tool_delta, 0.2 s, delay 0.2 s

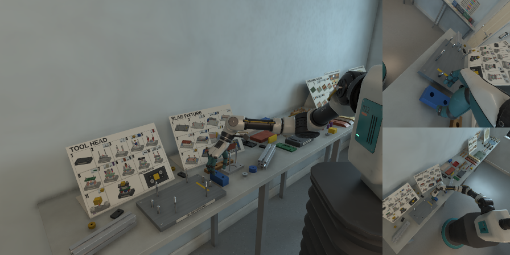R 105 593 1019, -1 100 0, -80 -1 -59, 56, tips 15 11 124, 24 82 125, 7 82 125, -10 40 66, -21 39 59. Base. Camera 664, -1 35 94, 100 4 0

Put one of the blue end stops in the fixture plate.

R500493504500500499501i500500500m500500500r500500500l500500500 B500500500
